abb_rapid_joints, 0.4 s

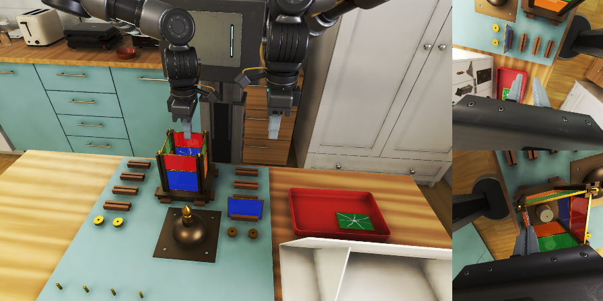R joints 112 -1 -104 112 -69 15 107, 407 0 164, 0 0 -100, 100 10 0, 2. L joints 127 34 -115 119 -72 25 88, 460 238 244, 0 -1 -100, -100 -9 0, 22. Torso joints 779. Base. Camera 1005 224 610, -77 -14 -63, -19 98 1
T_ROB_R: MoveAbsJ [112.3,-0.6,-104.0,112.1,-68.8,15.4,107.1], vmax, fine, tool0;
T_ROB_R: g_MoveTo 1.8;
T_ROB_L: MoveAbsJ [127.2,33.8,-115.2,119.3,-71.8,24.9,88.2], vmax, fine, tool0;
T_ROB_L: g_MoveTo 21.8;
Set_torso [779.3];
Set_base [0.0,0.0,0.0];

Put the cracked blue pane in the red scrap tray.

T_ROB_R: MoveAbsJ [116.3,0.5,-100.8,111.8,-70.5,20.4,106.7], vmax, fine, tool0;
T_ROB_R: g_MoveTo 0.0;
T_ROB_L: MoveAbsJ [127.1,33.7,-115.1,119.5,-71.7,24.8,88.6], vmax, fine, tool0;
